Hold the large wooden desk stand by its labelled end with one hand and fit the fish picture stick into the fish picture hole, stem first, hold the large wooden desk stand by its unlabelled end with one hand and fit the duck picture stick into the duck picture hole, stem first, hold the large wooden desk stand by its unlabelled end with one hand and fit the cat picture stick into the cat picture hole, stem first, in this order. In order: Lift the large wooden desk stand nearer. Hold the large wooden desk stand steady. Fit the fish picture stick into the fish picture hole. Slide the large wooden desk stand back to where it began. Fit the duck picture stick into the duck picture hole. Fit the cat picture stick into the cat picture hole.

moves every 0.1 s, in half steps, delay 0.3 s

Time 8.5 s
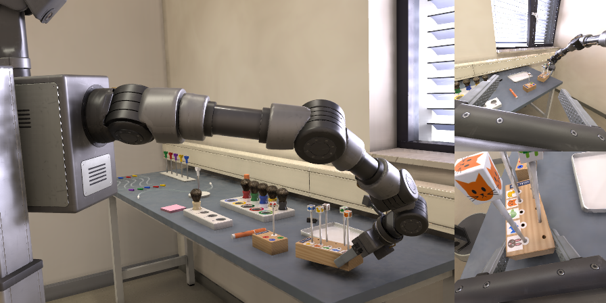C508 R568605535446565554571500571070e544519483 L410533614598507480479517404110e296559600

hold
R498496500502500501500
hold
hold
R500494500500500502500
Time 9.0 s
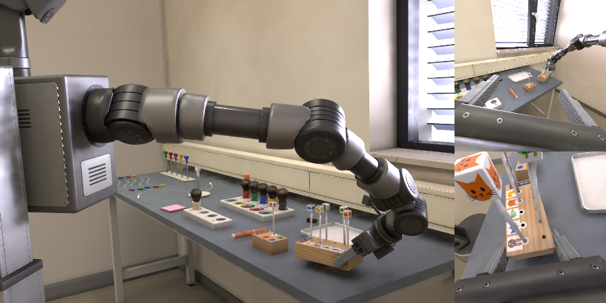C508 R568605535446565554571500571070e544518482 L410533614598507480479517404110e296559600

R495490497
R489484490
R478472479
R464460464
R450452451
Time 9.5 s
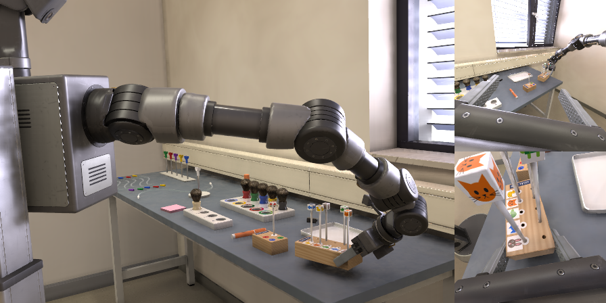C508 R568605535446564554571500571070e544518482 L410533614598507480479517404110e296559600

R438454442e480442414
R432460443e475442420
R428466454502498501500e474450430
R426472476502496501500e476464446
R423480499500494502500e482478461
